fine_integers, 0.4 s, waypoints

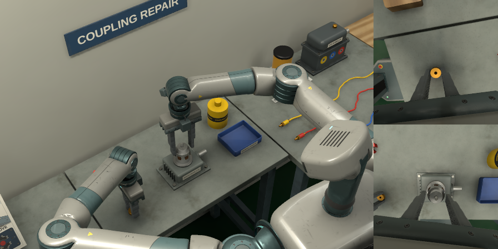R 627 119 126, 0 0 -100, 0 -100 0, 57. L 548 349 18, 0 0 -100, 99 11 0, 29. Base. Camera -372 579 1394, 62 -30 -72, -46 -89 -3
62683,11903,12634,31371,-34,-12,5670,54825,34863,1751,-20976,-23381,-34,2887,0,0,0

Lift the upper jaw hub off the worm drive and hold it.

62735,11922,12614,31359,-39,-24,35,54812,34867,1526,-20954,-23377,-21,4587,15,-1,-4
